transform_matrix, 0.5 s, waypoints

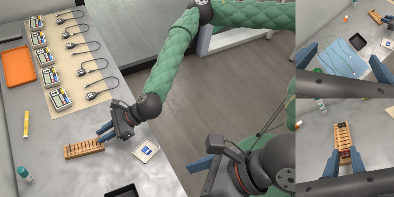R 793 458 59, 68 49 -54, 59 -81 0, 23. L 471 655 372, 66 17 -73, -9 -95 -30, 110. Camera 472 851 892, 21 -57 -79, -94 -35 0
right matrix: 0.439 0.587 0.680 0.793 0.320 -0.810 0.492 0.458 0.839 0.002 -0.544 0.059; gripper: 0.023
left matrix: 0.747 -0.092 0.659 0.471 -0.267 -0.949 0.170 0.655 0.609 -0.302 -0.733 0.372; gripper: 0.110

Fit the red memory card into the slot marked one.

right matrix: 0.439 0.587 0.680 0.794 0.320 -0.810 0.492 0.458 0.840 0.001 -0.543 0.050; gripper: 0.000
left matrix: 0.746 -0.092 0.659 0.471 -0.267 -0.949 0.170 0.655 0.610 -0.303 -0.732 0.372
